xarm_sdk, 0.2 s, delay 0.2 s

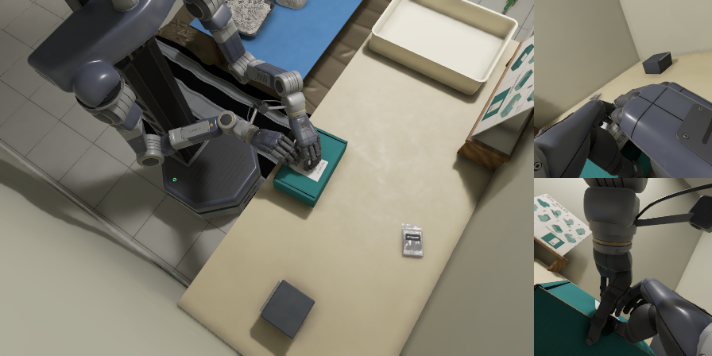R 522 2 97, 82 3 -57, 57 2 82, 17, tips 16 29 125, 21 61 125, 4 62 125, -12 62 122, -28 63 109. L 535 16 76, 12 -33 -94, -88 39 -26, 88, tips 16 5 124, 21 -98 125, 4 -99 125, -12 -98 121, -28 -97 106. Base. Camera 795 -418 1194, -26 26 -93, 83 56 -7
right.set_servo_cartesian([521.8, 2.4, 97.1, 124.8, 0.1, 92.1])
right.set_gripper_position(153)
right.move_thumb(15.8, 29.4, 124.7)
right.move_index(20.7, 61.5, 125.0)
right.move_middle(4.4, 61.9, 124.7)
right.move_ring(-12.3, 62.5, 121.7)
right.move_little(-27.7, 62.6, 109.4)
left.set_servo_cartesian([534.8, 16.1, 75.8, -164.7, -13.9, -117.8])
left.set_gripper_position(778)
left.move_thumb(15.5, 4.6, 124.2)
left.move_index(21.1, -97.5, 125.5)
left.move_middle(4.4, -98.9, 125.3)
left.move_ring(-12.2, -98.4, 121.4)
left.move_little(-27.7, -97.0, 106.1)
base.move(0.0, 0.0, 0.0)

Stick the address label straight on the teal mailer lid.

right.set_servo_cartesian([491.7, -16.5, 103.0, 125.9, 0.4, 93.5])
right.set_gripper_position(181)
right.move_thumb(14.7, 27.9, 124.0)
right.move_index(20.6, 62.1, 125.0)
right.move_middle(4.4, 63.3, 125.4)
right.move_ring(-12.3, 63.3, 121.7)
right.move_little(-27.7, 65.4, 109.4)
left.set_servo_cartesian([533.4, 16.7, 63.0, -167.8, -14.6, -117.2])
left.set_gripper_position(707)
left.move_thumb(13.8, 2.1, 124.7)
left.move_index(21.0, -97.3, 125.7)
left.move_middle(1.2, -95.8, 127.2)
left.move_ring(-12.9, -97.4, 121.7)
left.move_little(-27.9, -97.7, 106.0)
base.move(-0.2, 0.0, 0.0)
